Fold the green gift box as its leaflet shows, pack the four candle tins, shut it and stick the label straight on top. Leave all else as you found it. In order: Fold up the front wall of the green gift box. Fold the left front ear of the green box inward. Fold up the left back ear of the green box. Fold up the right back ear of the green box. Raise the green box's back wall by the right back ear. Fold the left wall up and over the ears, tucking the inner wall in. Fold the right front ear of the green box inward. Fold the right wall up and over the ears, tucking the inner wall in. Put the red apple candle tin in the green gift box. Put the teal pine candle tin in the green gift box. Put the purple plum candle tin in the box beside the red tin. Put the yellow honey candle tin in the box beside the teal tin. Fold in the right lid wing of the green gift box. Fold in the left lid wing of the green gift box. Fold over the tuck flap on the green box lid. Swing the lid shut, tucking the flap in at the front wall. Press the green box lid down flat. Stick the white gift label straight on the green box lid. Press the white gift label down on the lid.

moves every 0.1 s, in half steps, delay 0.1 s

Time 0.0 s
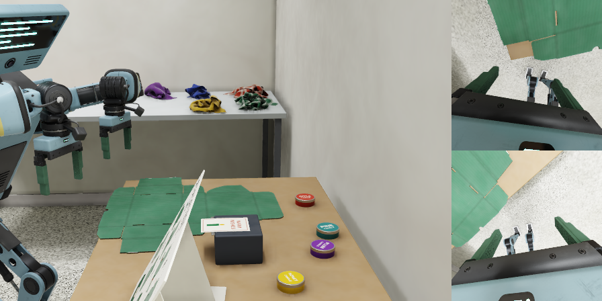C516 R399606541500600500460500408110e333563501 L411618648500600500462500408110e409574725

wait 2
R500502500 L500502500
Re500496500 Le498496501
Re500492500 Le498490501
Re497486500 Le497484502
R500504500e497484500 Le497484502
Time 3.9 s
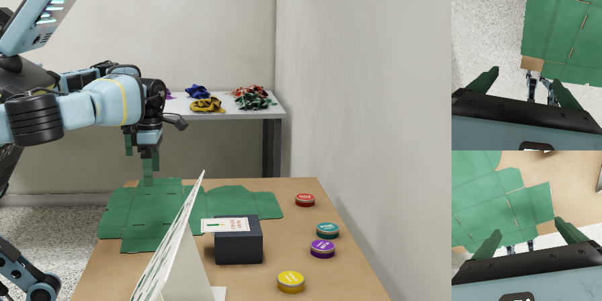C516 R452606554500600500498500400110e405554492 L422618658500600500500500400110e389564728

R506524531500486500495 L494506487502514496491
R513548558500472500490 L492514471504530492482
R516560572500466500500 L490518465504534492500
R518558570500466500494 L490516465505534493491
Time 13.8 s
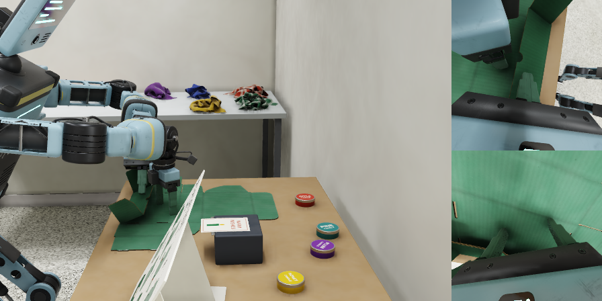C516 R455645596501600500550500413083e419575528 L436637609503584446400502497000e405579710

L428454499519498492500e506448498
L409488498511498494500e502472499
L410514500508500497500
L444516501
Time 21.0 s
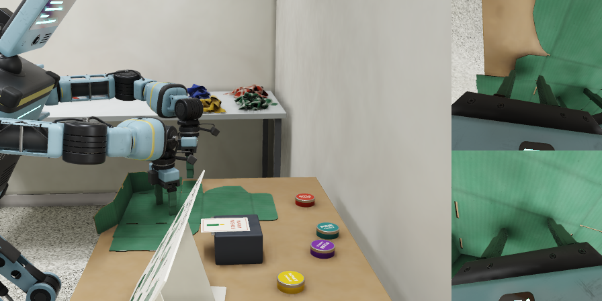C516 R454645595501600500550500413083e419575528 L470637642501599486503486401044e413569698

L503538498490500500500
L504508479490500500500
L504478466489500499500
L503462462487500500500
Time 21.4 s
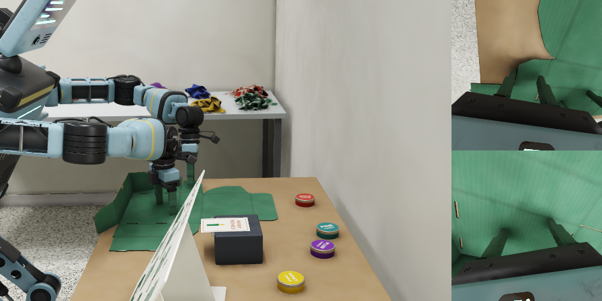C516 R454645595501600500550500413083e419575528 L470642641500598479503479402046e411574700

L503454446484500500500
L502460432483502501500e509488480
L502470429480500501500
L506480431479500499500
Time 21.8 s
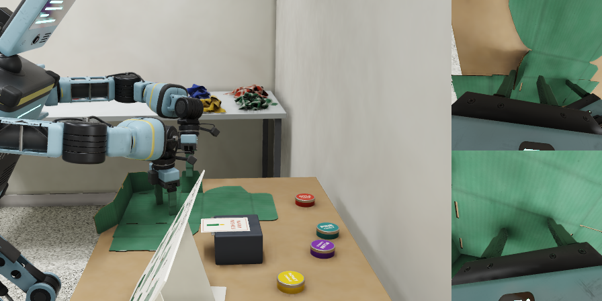C516 R454645595501600500550500413083e419575528 L471633630500595469502469405044e412571698

L503502433476500499500
L504520438476500499500
L505544448482500499500
L505554461487500500500
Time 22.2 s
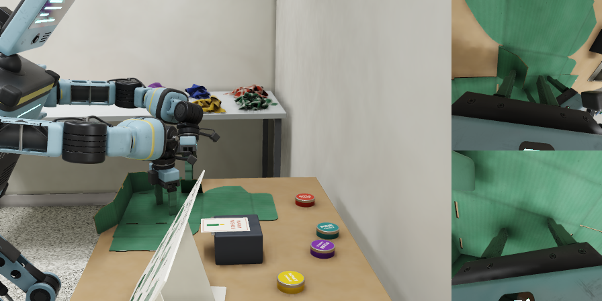C516 R454645595501600500550500413083e419575528 L471634616501588453502453412044e414576694

L504538479
L503510498500500500500e503496498
L504472518510500500500
L501446537518500501500
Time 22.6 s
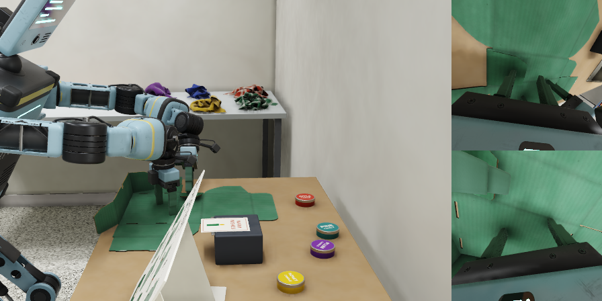C516 R454645595501600500550500413083e419575528 L471639613501587451502451413044e414581691

L501438563524500501500
L495448578527500502506
L475448558522500503500
L458448531517500502500e484450531
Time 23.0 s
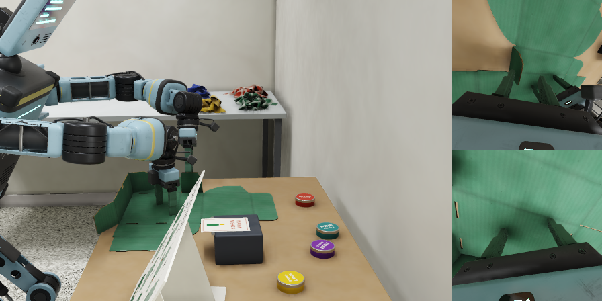C516 R454645595501600500550500413083e419575528 L470626626501594467503467406050e414570696

L469468512
L490490503503500500500
hold
hold
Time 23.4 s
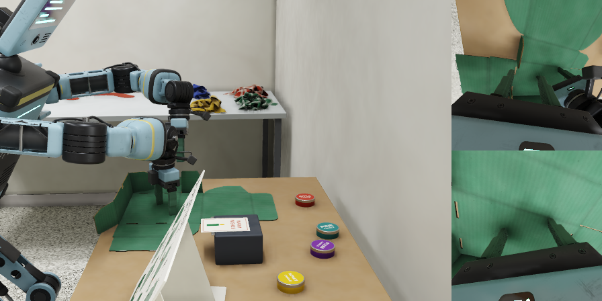C516 R454645595501600500550500413083e419575528 L464620628501596472503472404050e411563700

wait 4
L504504499
hold
hold
hold
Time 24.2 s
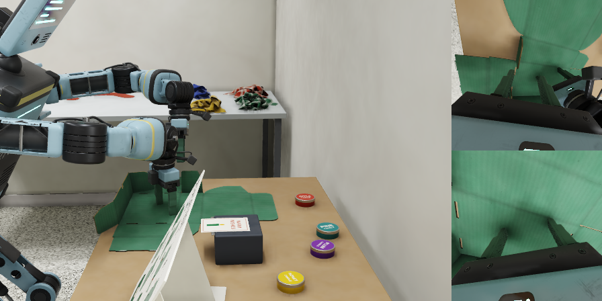C516 R454645595501600500550500413083e419575528 L464620628501596472503472404050e412563700

R500488497e500486497
R504452492500500500493e500466487 L500502500500502500505
R516436472503510500500 L488500492499514496500
R523450449504520502490 L474500480499528493506
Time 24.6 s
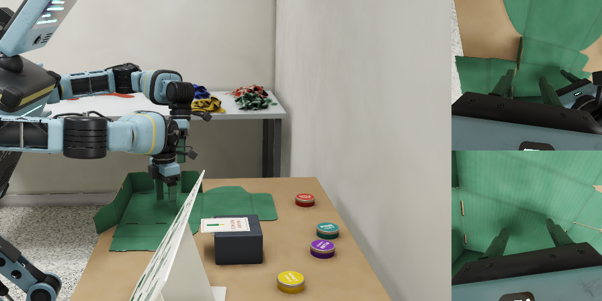C516 R455638594501600500549500413076e419572527 L464620628501596472501472404055e412563700

R531476432507528502500 L469502476501536492500
R532490428508530501491 L470502475500536490506
R533498425507532502500 L469502476498536491500
R532496428507532502491e487498454 L470500478498536491505
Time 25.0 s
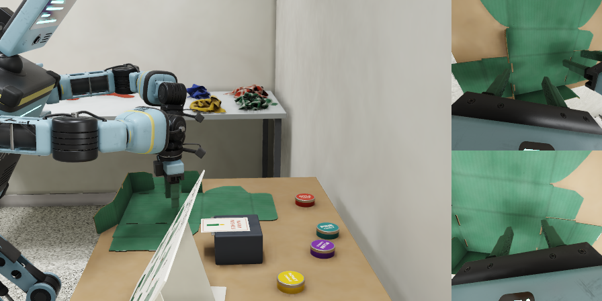C516 R461633580500600506530505405058e417569515 L458620623500596472474473407067e411564700

R532496428507532502500e485496456 L470502478500536490500
R532500428507530502496e484500457 L469502476500536490505
R527516425506524501500 L469502476501536492500
R518528429503518500500 L471500477500534490506e502496496
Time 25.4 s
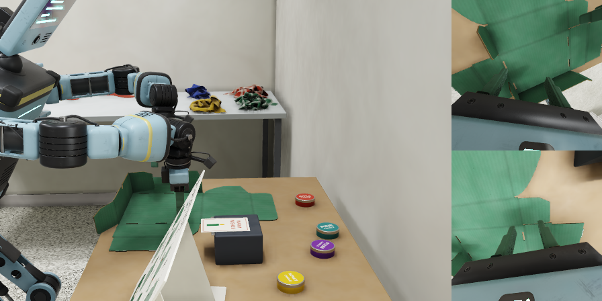C516 R469633564500599511507511401045e413569505 L451621618499596472448475418077e412565700

R508522455 L469502476498534491500e502496496
R503510485500502500500 L470502478499536493505
L470500478501536492500
L470500478500536490505
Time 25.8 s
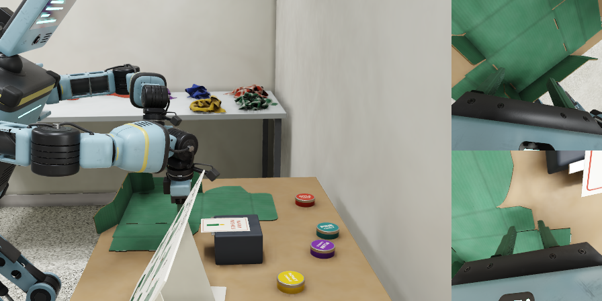C516 R470637556500599512501512401045e411572500 L445621612498596472426480435088e412564698

R498500501 L469502476500536490500
L469502476498534491506
L470500478498534491500
L470500478500536490505e506496485
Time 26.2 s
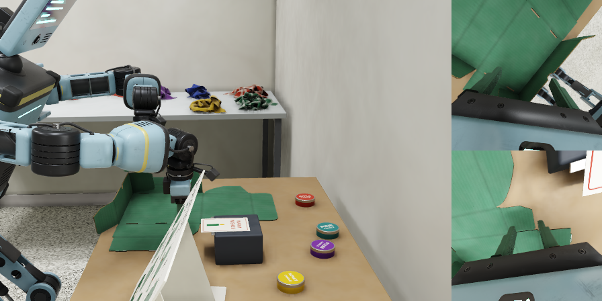C516 R470637556500599512501512401045e411572500 L439621608498596472412485455099e413565696

L470502478500536490500e506494485
L469502476500536490505
R500500500 L470502478501534492500
L473508478499532493500
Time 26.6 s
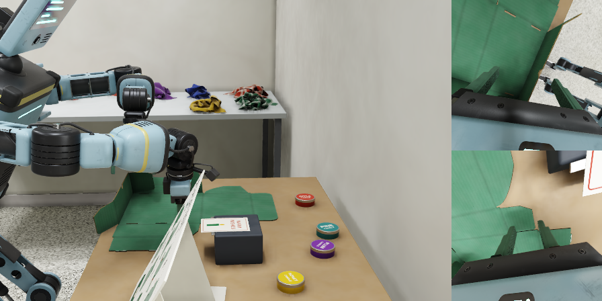C516 R470637556500599512501512401045e411572500 L432621603498596472402492481109e415564693

L479540483498524494500
L493574491499514496500
L519588498e503544490
L543580499e503538485
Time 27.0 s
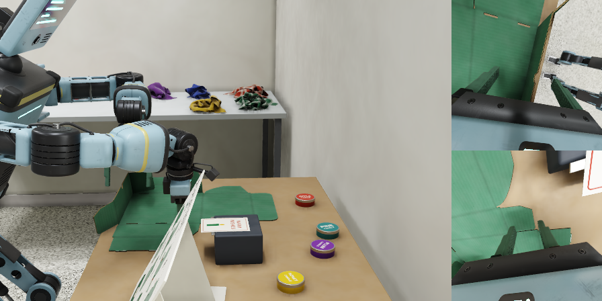C516 R470637556500599512501512401045e411572500 L428632599497596472400497499109e416570690

L548564500e503532485
L543550499e501528489
L526540500e501520489
L508534501500500500500
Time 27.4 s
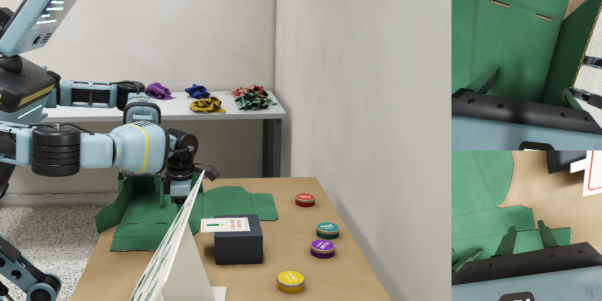C516 R470637556500599512501512401045e411572500 L437645599497596472400497499108e416577687

L501530502501500502503
hold
L500528503501500507500
hold
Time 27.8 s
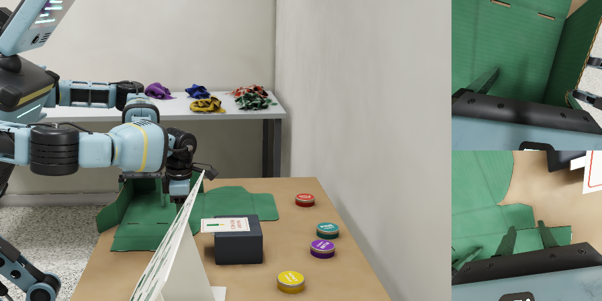C516 R470636556501599512501512401045e411572500 L438645599501596472400501499108e416577687

hold
hold
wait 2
R507504499
hold
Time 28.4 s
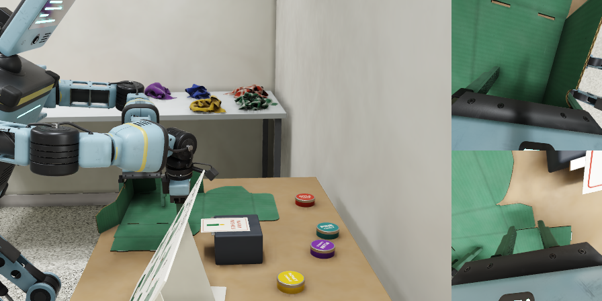C516 R470636556501599512501512401045e411572500 L438645599501596472400501499108e416577687

hold
hold
R509526498501502502500 L500528503
R513548497501504502500 L500530503
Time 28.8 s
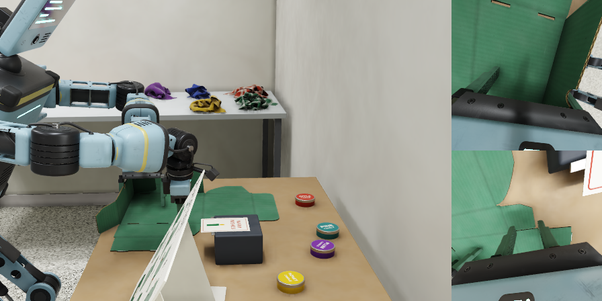C516 R470637556501599512501512401045e411572500 L438645599502596472400501499108e416577687

R510548500
R507532502
R503518510
R504512518
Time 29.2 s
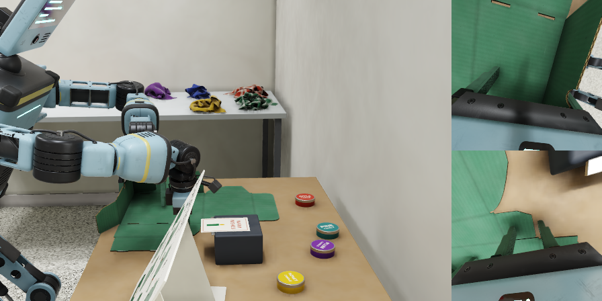C516 R472644556501599512499512401046e412576502 L438645599502596472400502499108e416577687

R504510525
R504506528
R503496523
R502480519
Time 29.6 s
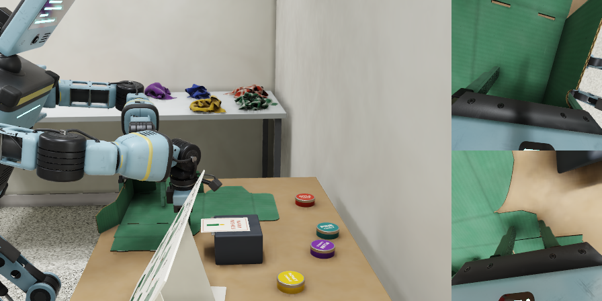C516 R472644558500599510499510401048e413577505 L438645599502596472400502499108e416577687

R502466522e501478502
R501462527e506476508
R502464534e507480512
R501472530
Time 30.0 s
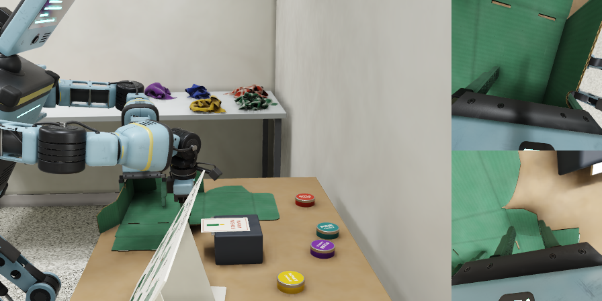C516 R472637561501599510499510401048e413573505 L438646599503596472400502498109e416577688

R500488503507498502500
R499512470508498501500
R502540460510500500500
R503554475510502500500
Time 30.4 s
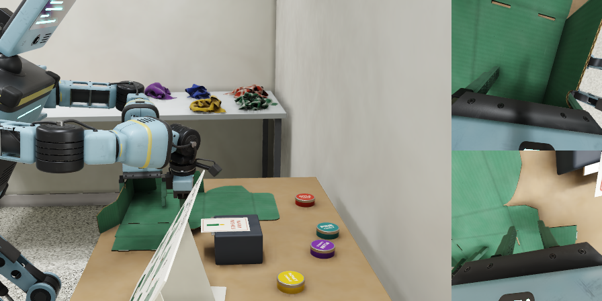C516 R472635559501599514500514401045e413572503 L438646599502596472400502499109e416578688

R503540500510500503500
R505510519511500501500
R505480535513500500500
R504462540513500500500e502484506
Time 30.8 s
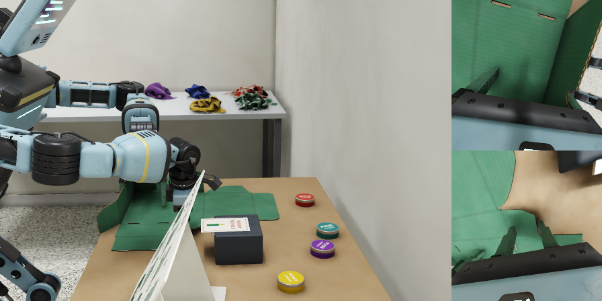C516 R472641559500598521499521402046e411577501 L438645599502596472400502499109e416578688

R504454553514500499500
R502460567516500500500
R502472570520500502500
R505484570523500500500
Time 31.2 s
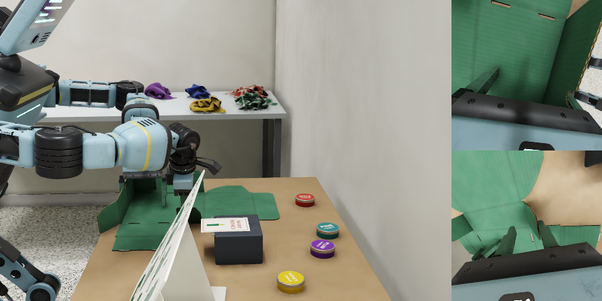C516 R472631570500595531499531405046e412574503 L438646599503596472400502498109e416577687

R504504566524500499500
R504522563523500500500e505528519
R504544550518500501500e502534519
R505554539513500500500e501538520
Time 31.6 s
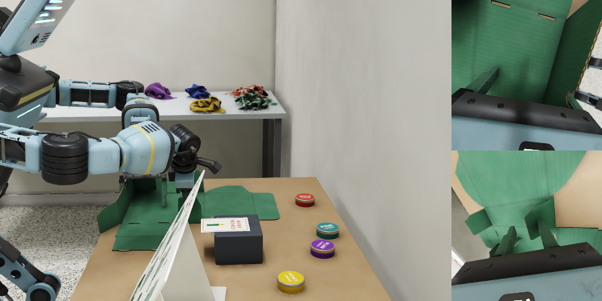C516 R472633584500589546499546411045e414578507 L438646599503596472400502498109e416577688

R505540519e500524513
R504514505500500500500e501504504
R504488489490500500500e503484500
R503472478483500501500e507464499
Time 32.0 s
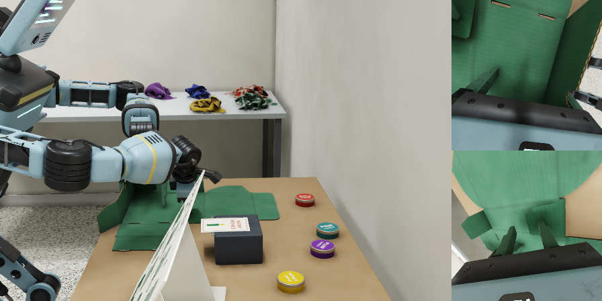C516 R472638588500587549499549413045e414583510 L438646599503596472400502498109e416577688

R503466472478500502500
R504470469476500501496
R508488468474498506500
R511506463472498510496
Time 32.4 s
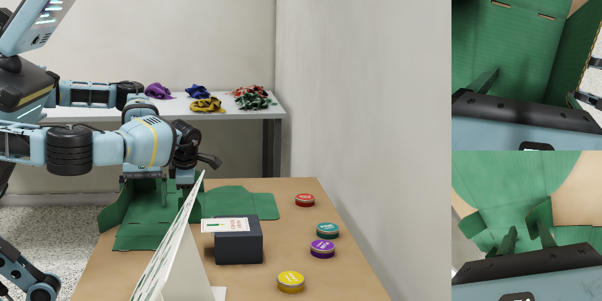C516 R472631582500594533499533406041e415575511 L438646599503596472400502498109e416577688

R513516462470498514500
R513516462470498514496
R511516463470498514500
R513514464472498512500
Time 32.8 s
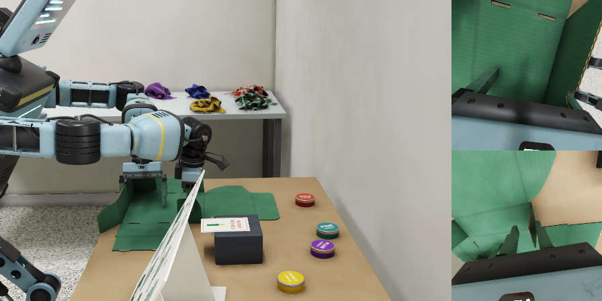C516 R474634574491599512499511401034e418572519 L438646599502596472400502498109e416577688

R508510478481498508500
R505504493
hold
R504504499500500500466
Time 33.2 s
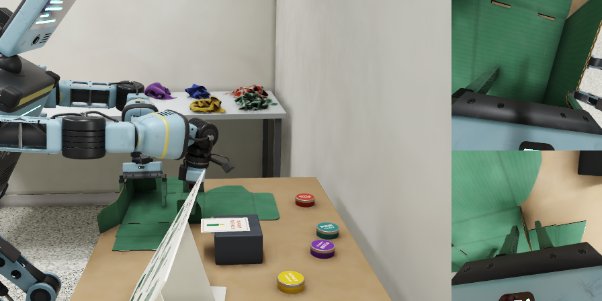C516 R475635570486599500499500400034e419572527 L438646599502596472400502498109e416577688

hold
hold
hold
hold
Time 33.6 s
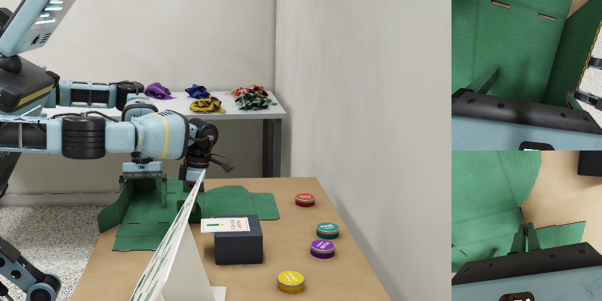C516 R475635570486599501500501400004e419572527 L438645599503596472400502499110e416577688

hold
hold
hold
R493496495499498496500
R480488498497498490500
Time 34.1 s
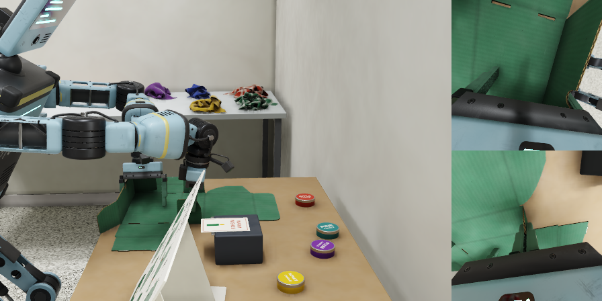C516 R475635571486599501500501400002e419572527 L438646599502596472400502499109e416578688

R465484497497498487500e490472442
R452484497498498488500
R443490499500496487500
R438500503500496487500 L497530502
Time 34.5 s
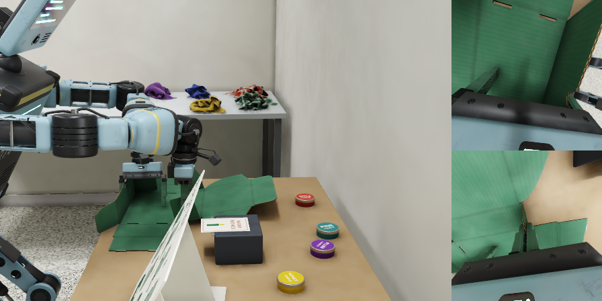C516 R469632570499600500499500400003e417567514 L438645599502596471400502500108e416577687

R440514502498496488500
R446526502498496488500
R458530502499496483500
R471530502499496476500e490498477
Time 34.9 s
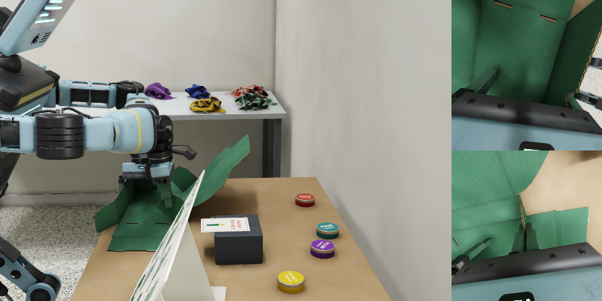C516 R459632570515599501499501400003e413565503 L438645599502596471400502499109e416577687

R480530501499496473500
R486530501499496473500
R488532502499498473500
R491534502500498474500
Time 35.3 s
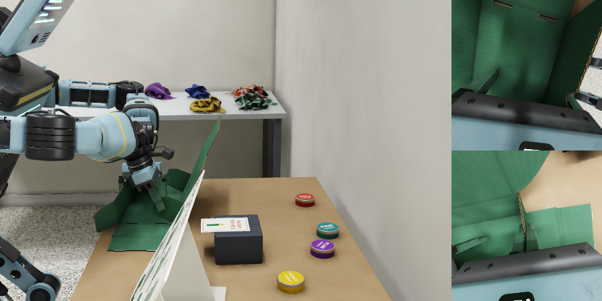C516 R455634570539592500500500400002e410565498 L438646599502596471400502499109e416578687

R496538501500498477500
R498542501499498483500
R501538502499498493500e501520502
Re501510502
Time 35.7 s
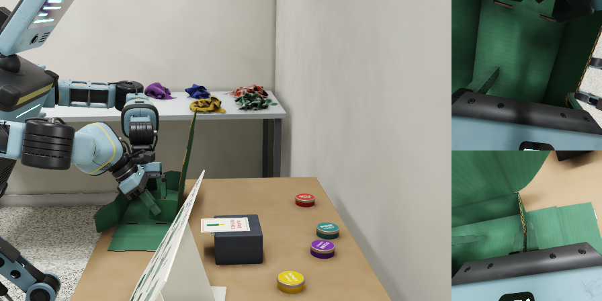C516 R452637570558582500499500400003e410569497 L438646599502596471400502499110e416578687

hold
R508522501
L495522504
L494482505
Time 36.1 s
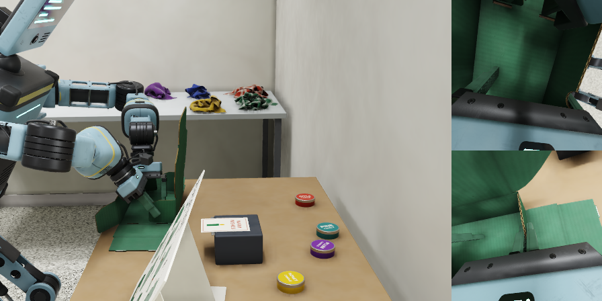C516 R452638570559581500500500400002e410570497 L438646599502596471400502499110e416578687

R510522500 L492436506503502513500
R504520499 L494398502
L493392501501502504497e501442504
L497408510501494504500e498446507
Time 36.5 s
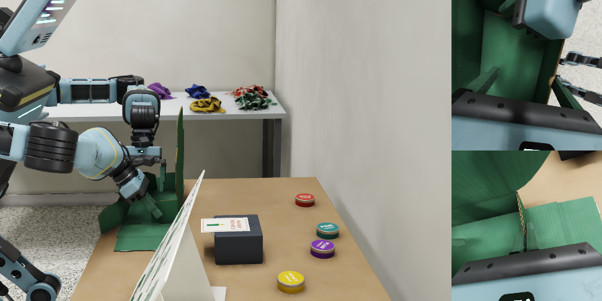C516 R453639570559581500500500400002e410570497 L437630600497596472400497500110e416572688

L501430520501484504492e492458519
L505464529502474506500
L509490537503468508494
L510504538503464508500
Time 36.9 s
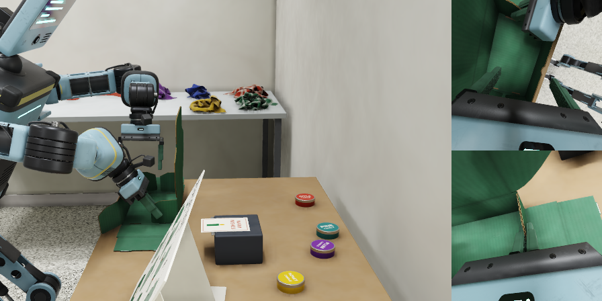C516 R453639570559581500500500400002e410570497 L437617604498596473401494486096e415563692

L510504538503462508494
L511504540503462508500
L511502540505464506494
L510502538505464506500e487488523
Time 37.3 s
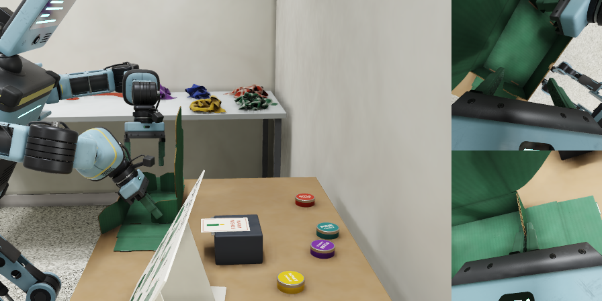C516 R453639570559581500500500400002e410570497 L439618613500597475410489458084e412563698

L510502538503464508494
L510504538503462508500
L510506538505462509494
L510502538503464508500
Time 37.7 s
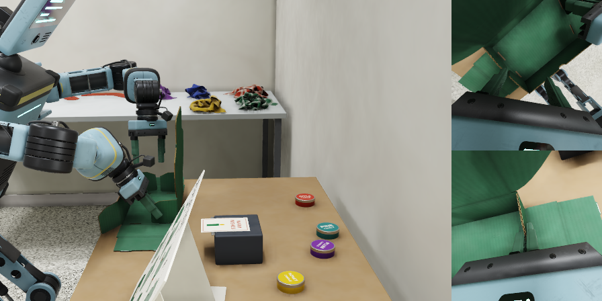C516 R453639570559581500500500400002e410570497 L441618622502598479426487435072e409561704

L511502540503464508494
L511502540505464506500
L510502538505464506494
L508502539503464508500e487492518
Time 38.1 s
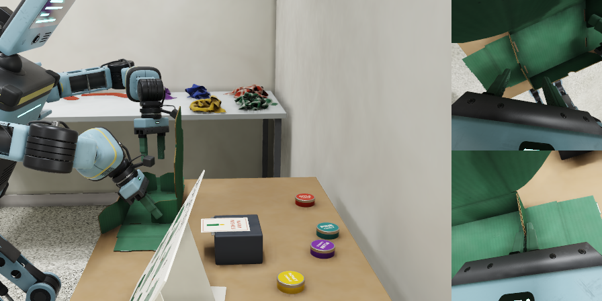C516 R453639570559581500500500400002e410570497 L443618630502598482447486416060e406561708

L510504538503462508494e487494518
L510502538503462508500e487496518
L508504539503464508494e488498514
L510510545505464506500e485502520
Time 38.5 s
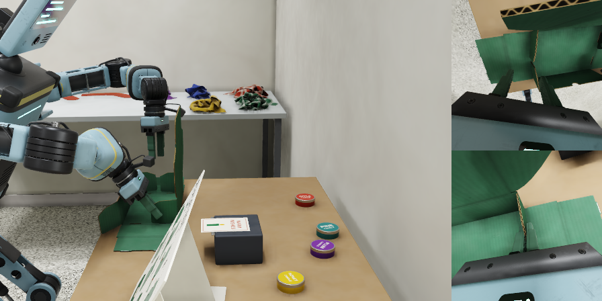C516 R453639570559581500500500400002e410570497 L444619639501599485474485405048e403560712

L510518551505466506500e483504521
L507542563502474506500e477514529
L506564572501482504500
L504580576
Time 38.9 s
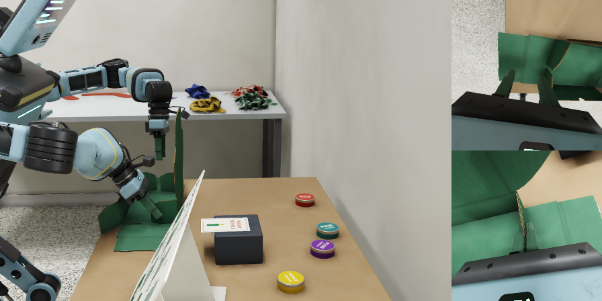C516 R453639570559581500500500400002e410570497 L446625652500599487497487401048e399561718

L504578569500498500497
L502548542
hold
L502502499
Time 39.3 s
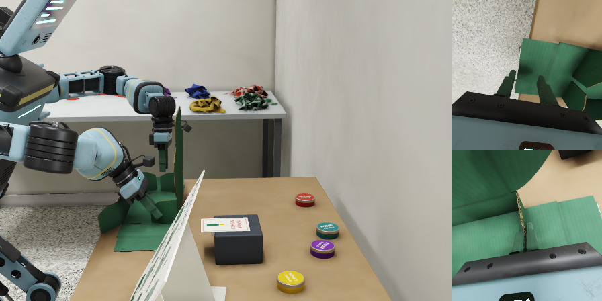C516 R453639570559581500500500400002e410570497 L446638663500599487499487401045e393568724

hold
hold
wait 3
L500498500
hold
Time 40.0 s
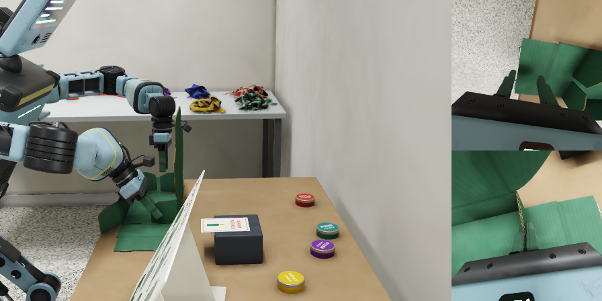C516 R453639570559581500500500400002e410570497 L446638663500599488499488401045e393568724

hold
hold
L500524500500496500500
L498546501500494500500
